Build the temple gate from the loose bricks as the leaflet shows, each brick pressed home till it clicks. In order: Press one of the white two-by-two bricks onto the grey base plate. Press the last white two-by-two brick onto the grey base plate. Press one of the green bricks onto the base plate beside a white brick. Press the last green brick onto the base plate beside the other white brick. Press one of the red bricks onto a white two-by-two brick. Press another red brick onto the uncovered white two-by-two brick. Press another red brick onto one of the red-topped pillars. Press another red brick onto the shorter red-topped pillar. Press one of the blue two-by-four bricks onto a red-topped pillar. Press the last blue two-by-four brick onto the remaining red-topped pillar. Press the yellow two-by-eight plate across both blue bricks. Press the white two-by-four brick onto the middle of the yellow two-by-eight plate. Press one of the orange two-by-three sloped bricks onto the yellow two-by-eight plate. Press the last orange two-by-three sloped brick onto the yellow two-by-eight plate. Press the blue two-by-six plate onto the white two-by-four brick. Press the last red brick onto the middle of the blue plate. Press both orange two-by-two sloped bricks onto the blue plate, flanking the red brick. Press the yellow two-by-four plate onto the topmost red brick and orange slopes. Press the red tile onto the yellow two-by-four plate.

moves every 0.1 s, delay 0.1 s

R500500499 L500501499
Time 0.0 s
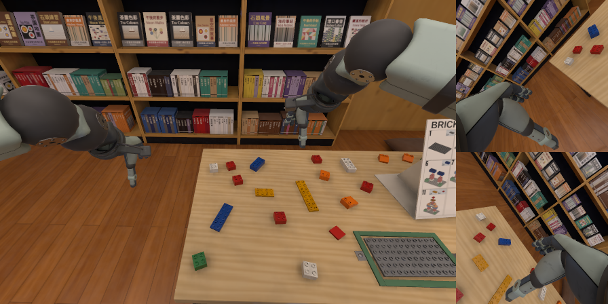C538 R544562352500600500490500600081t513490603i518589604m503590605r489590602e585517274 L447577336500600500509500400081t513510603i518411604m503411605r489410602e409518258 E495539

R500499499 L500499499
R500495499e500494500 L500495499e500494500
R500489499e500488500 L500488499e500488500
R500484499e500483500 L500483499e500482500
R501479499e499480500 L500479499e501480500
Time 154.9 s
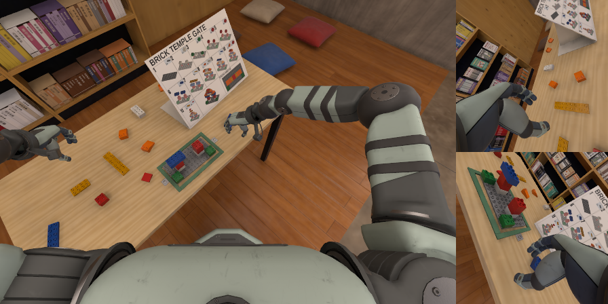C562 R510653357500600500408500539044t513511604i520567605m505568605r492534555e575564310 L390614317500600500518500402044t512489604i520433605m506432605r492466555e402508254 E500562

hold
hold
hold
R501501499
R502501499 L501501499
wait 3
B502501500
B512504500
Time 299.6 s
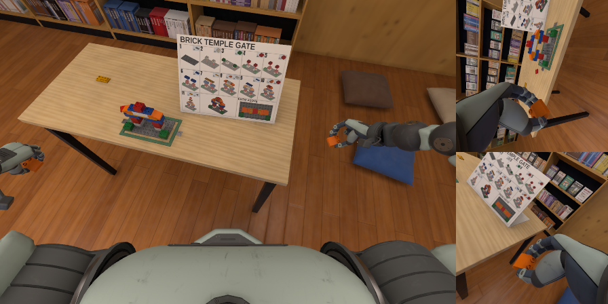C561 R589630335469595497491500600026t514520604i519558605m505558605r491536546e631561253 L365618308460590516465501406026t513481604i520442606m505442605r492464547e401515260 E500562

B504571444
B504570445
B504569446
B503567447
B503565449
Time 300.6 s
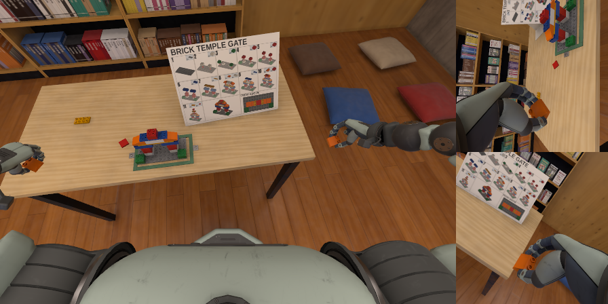C562 R589630335469595497491500600026t512519604i519558606m505558605r491536546e630561252 L365618308460590516465501406026t513481604i520442606m505442605r492464547e401515261 E500562

B502549461
B502546464
B501542467
B501538470
B501534473
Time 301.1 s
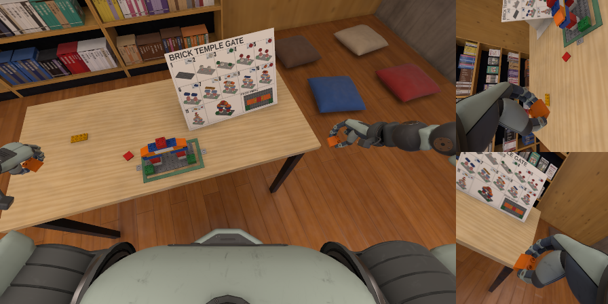C562 R589630335469595497491500600026t512519604i519558606m505558605r491536546e630561251 L365618308460590516465501406026t513481604i520442606m505442605r492464547e400515261 E500562

B501531475
B500527479
B500523482
B501519485
B501514488
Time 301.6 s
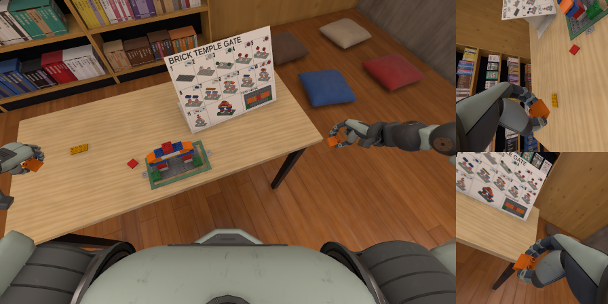C561 R589630335469595497491500600026t512519604i519558606m505558605r491536546e629561251 L365618308460590516465501406026t513481604i520442606m505442605r492464547e399515262 E500562

B500510492
B500506496
hold
Rt503525491i499487496
hold
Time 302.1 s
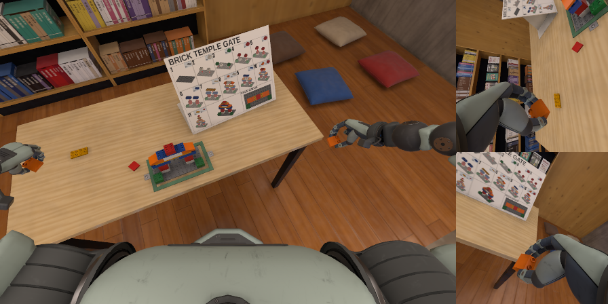C562 R589630335469595497491500600026t512519604i519558606m505558605r491536546e628561250 L365618308460590516465501406026t513481604i520442606m505442605r492464547e398515263 E500562

hold
hold
R489500499
R477500498
R464499498500499500500
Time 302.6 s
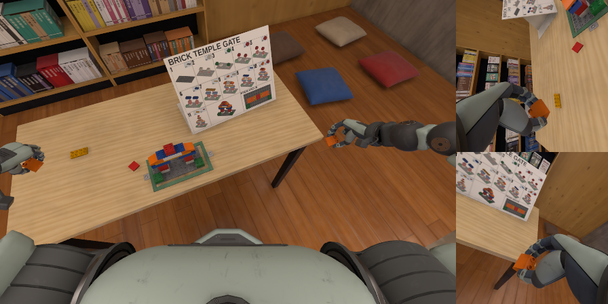C562 R585630334469595497491500600026t512519604i520558605m505558605r491536546e628560251 L365618308460590516465501406026t513481604i520442606m505442605r492464547e398515262 E500562

R455498498500498500500
R449498498500497500500
R447499497501496500500
R446498497501496501500
R446498497500497501500
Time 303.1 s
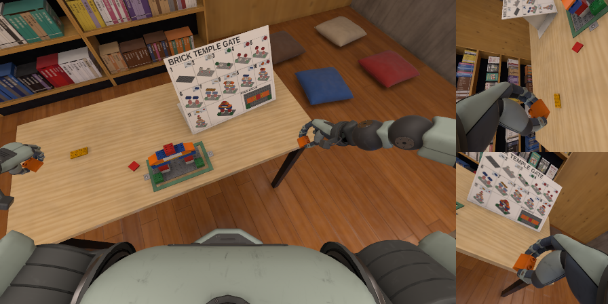C562 R561629333470595496487500599026t512519604i520558605m505558605r491536546e622548266 L365618308460590516465501406026t513481604i520442606m505442605r492464547e398515262 E500562

R447498497500497500500
R447498497500496500500e467488540
R447498497500496501500
R447498497500497501500
R447498497501497501500
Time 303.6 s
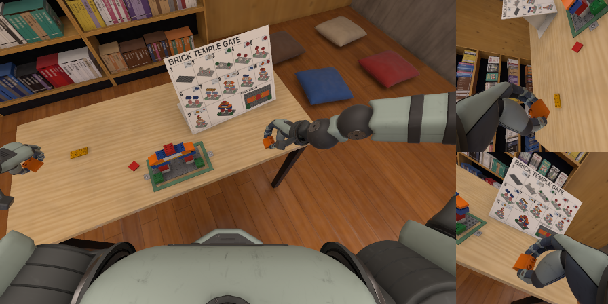C562 R532628332470595494480500598026t512520604i520558605m505558605r491536546e605540287 L365618308460590516465501406026t513481604i520442606m505442605r492464547e398515262 E500562

R447498497501496500500
R447498496500496500500
R447498496500497501500
R448498496500497501500e451498517
R448498497500497500500e452500513
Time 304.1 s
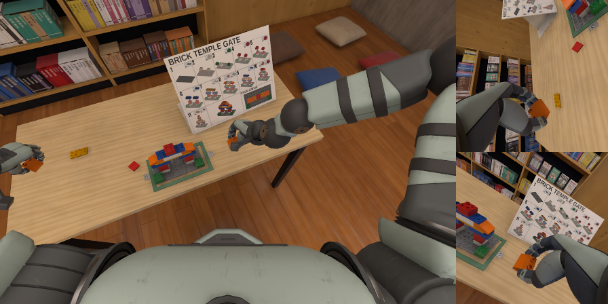C562 R504627331470595492474500597026t512520604i520558605m505558605r491536546e579535303 L365618308460590516465501406026t513481604i520442606m505442605r492464547e398515262 E500562

R448497497500496500500
R448498496500496500500
R448498496501497500500t504525492
R449498496501497500500
R449498496500497501500
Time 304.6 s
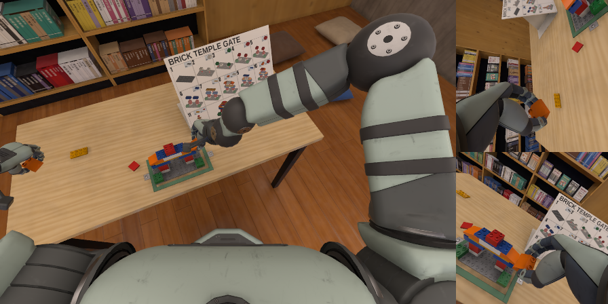C562 R478625330471595490469500595026t513519604i520558606m505558605r491536546e552535307 L365618308460590516465501406026t513481604i520442606m505442605r492464547e399515262 E500562

R449498497500497501500
R451500497500497500500
R457503497
R471507497e476515497
R484510498e489518502
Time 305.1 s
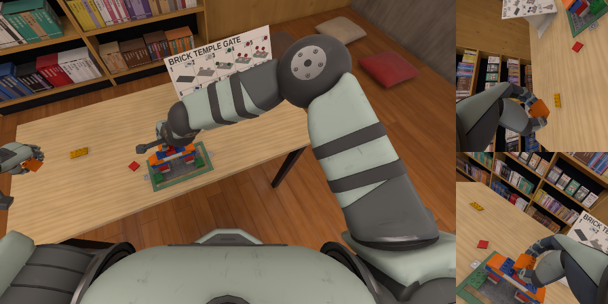C562 R450625328472595489464501593026t514519604i520558606m505558605r491536546e530540304 L365618308460590516465501406026t513481604i520442606m505442605r492464547e399515262 E500562

R495507499e498515504
R499503499e502509503
Re503504502
R501500499
hold
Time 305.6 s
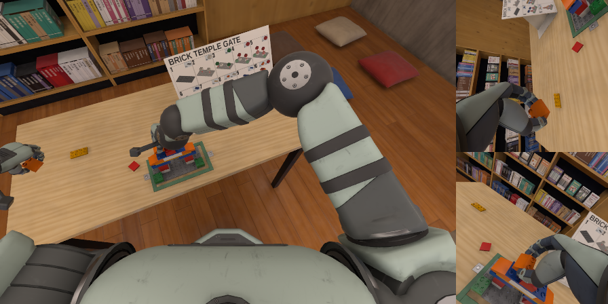C562 R447628328472595489464500593026t514519604i520558606m505558605r491536546e528546306 L365618308460590516465501406026t513481604i520442606m505442605r492464547e399515262 E500562

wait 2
R500506496501498501500t502528490i498485496m499488496
R499511494503497502500i498485495
R499514496t502529489
R501514498
R503510500
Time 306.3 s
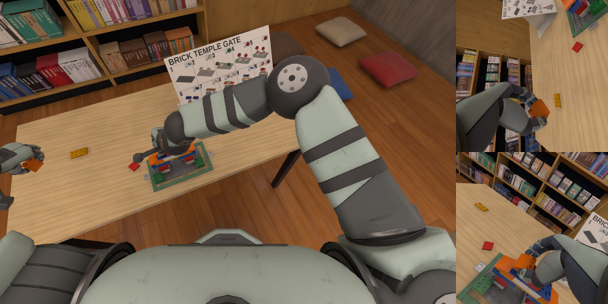C562 R447631327470595490462497592026t513520604i520558605m505558605r491536546e527549306 L365618308460590516465501406026t513481604i520442606m505442605r492464547e399515262 E500562

R504505501
R503503500
Re503505502
R501502498
R501501498e504507503
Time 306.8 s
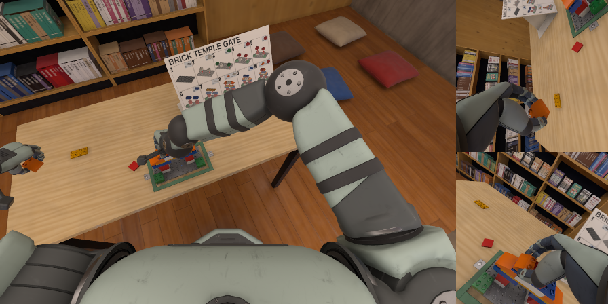C562 R447634327470595491462497592026t513520604i520558605m505559605r491536546e528551307 L365618308460590516465501406026t513481604i520442606m505442605r492464547e399515262 E500562

R500501499
R500501501
R501501500
R502501497
R501501499
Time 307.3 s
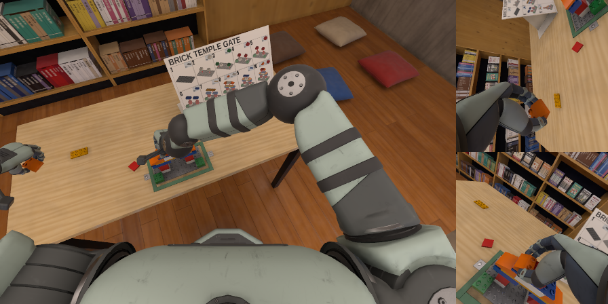C562 R447635327470595490462497592026t513520604i520558605m505559605r491536546e529553308 L365618308460590516465501406026t513481604i520442606m505442605r492464547e398515262 E500562

R500501502
R500502501
R501502498
R501503497
R500504498
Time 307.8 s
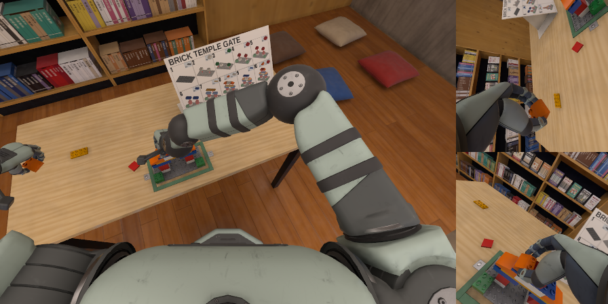C562 R447635328470595491462497592026t513520604i520558605m505559605r491536546e529553307 L365618308460590516465501406026t513481604i520442606m505442605r492464547e398515262 E500562

R500505498
R501507498
R501509498t502528490m500487495
R501509498
R500509498
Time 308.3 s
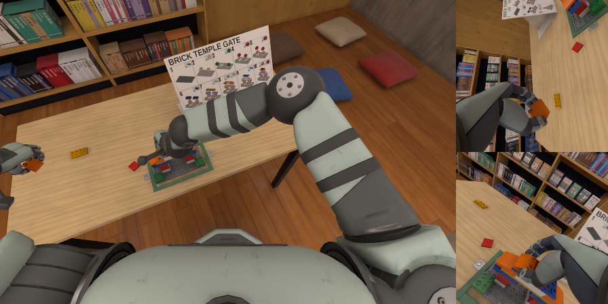C561 R447636328470595491462497592026t513520604i520558605m505559605r491536546e528554308 L365618308460590516465501406026t513481604i520442606m505442605r492464547e398515263 E500562

hold
R501509498
hold
R501507498
R500504498
hold
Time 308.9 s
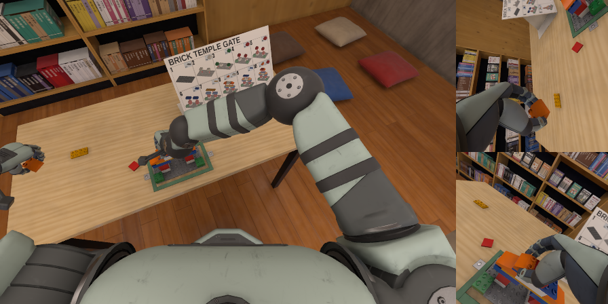C561 R447636328470595491462497592025t513520604i520558605m505558605r491536546e528554308 L365618308460590516465501406026t513481604i520442606m505442605r492464547e398515263 E500562

hold
hold
R500503498t501514496i499492498m500493498
R501502498t500499500i500499500m500499500
R500502498i500501500m500501500
R500501498
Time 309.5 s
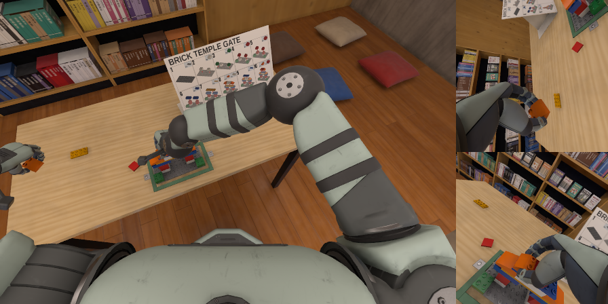C562 R447636328470595491462497592028t513518604i520559605m505559605r491536546e529554307 L365618308460590516465501406026t513481604i520442606m505442605r492464547e398515262 E500562

Rt500500499i500501500m500501500
R501498498t500499500i500501500m500501500
R504490499t500495500i500505500m500505500
R506482500t500492501i500508500m500509500r500499504
R505486500t500494501m500507500r500499505 Le498499493
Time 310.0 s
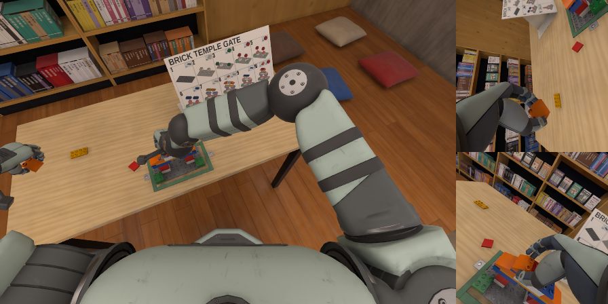C562 R448633327470595491462497592035t513515604i520563606m505563605r491536546e529552307 L365618308460590516465501406026t513481604i520442606m505442605r492464547e399515262 E500562

R502495499i500503500m500503500r500500505 Le495499486
Rr501499505 Le494500483
R512496500t500501500 L508501502
R532488502500501499500r501499503 L518502506500499500500t502476492i499513496m499513495
R547485505500502499500r500499502 L531502511500495500500
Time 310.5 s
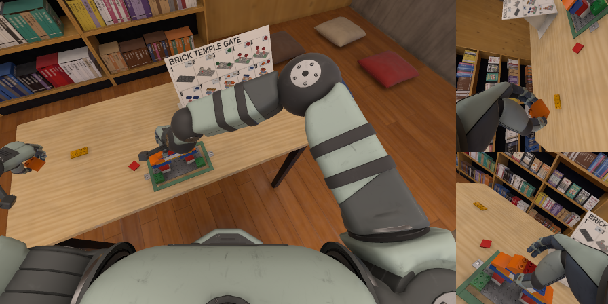C562 R452629328471595491462497592044t513511605i520567606m505568605r492534554e533549308 L367618309461591516465501406026t513481604i520442606m505442605r492464547e398514257 E500562

R552488504501504498500 L543503515500491500500
R553493503501505497500e539486501 L549504517499489501500
R553495504501506497500e541490500 L550504517499488501500
R554496504500506497500 L551504517500487500500
R554497504500506496500 L553503516500486500500
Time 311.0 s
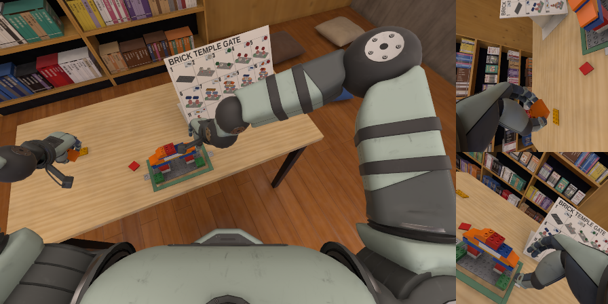C562 R480623330474596494470497595044t513511605i520567606m505568605r492533555e553540309 L390620317458590507483500402026t512481604i521443605m505442605r492464547e409510269 E500562

R554497504501506496500 L554503515500487500500
R554497504501506496500 L554503514500487500500
R554497503500505496500 L554503513501486500500
R554496502500505496500e544497484 L554503512501486500500e583512507
R554496500500506497500 L553503511500486500500e552508497
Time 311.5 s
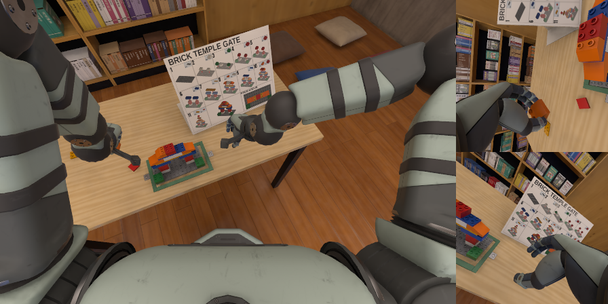C562 R508621332480598497480499598044t513511605i520567606m505568605r492533555e574534304 L419622325457590497507499400026t512481604i521443605m505442605r492464547e453511289 E500562

R553497499501506496500 L552502511500486499500e530505496
R552497498500506496500 L552503512501487500500e518506500
R552497497500506496500 L553504512501487500500e510510506
R553497495500506496500 L552505511500488500500e505514511
R554496493500506496500 L548506510500490500500e503518515
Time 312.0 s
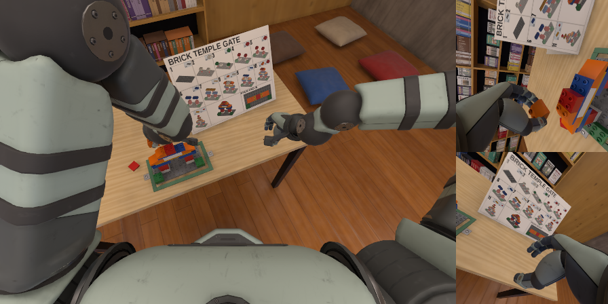C562 R537619332486599500491499600044t513511605i520567606m505568605r492533555e598535291 L448623331460591486531500405026t512481604i521443605m505442605r492464547e470515290 E500562

R553496492500506496500 L537509506500493500500e502521516
R552496491500506496500 L523512503e500519515
R552496490500506496500 L511510502e497514511
R552496489499506496500 L503505501e494507507
R552496488499506496500 Le495503504
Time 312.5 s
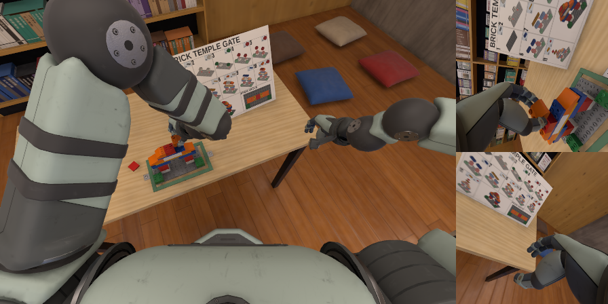C562 R566617327492600501502499600044t513511605i520567606m505568605r492533555e618542269 L462628333461590483539499408026t512481604i521443605m505442605r492464547e470525297 E500562

R552496488499506496500
R552497489499506496500 L499501499
R552497489499506497500
R551497490499505497500e503542470
R549497489499504497500e499530475
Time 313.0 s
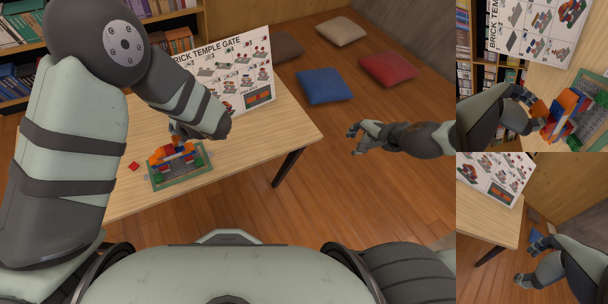C562 R593615322497600500512500599044t513511605i520567606m505568605r492533555e628565245 L462628334461590483539499408026t512481604i521443605m505442605r492464547e469526298 E500562

R541497490499503497500e499517479
R530498493500502498500e499508485
R517499496e499502492
R507500498
hold
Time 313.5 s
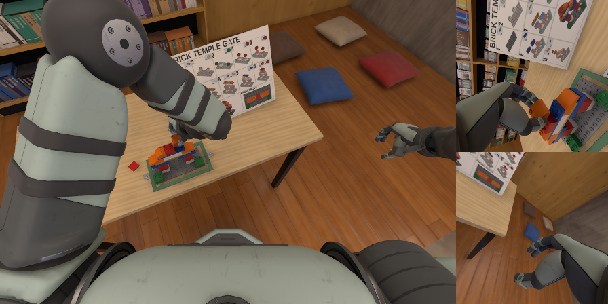C562 R610614318500600500516500599044t513511605i520567606m505568605r492533555e628574235 L462628334461590483539499408026t512481604i521443605m505442605r492464547e469526298 E500562

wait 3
Lt503475492
R497499500
L498501499
hold
L499501499
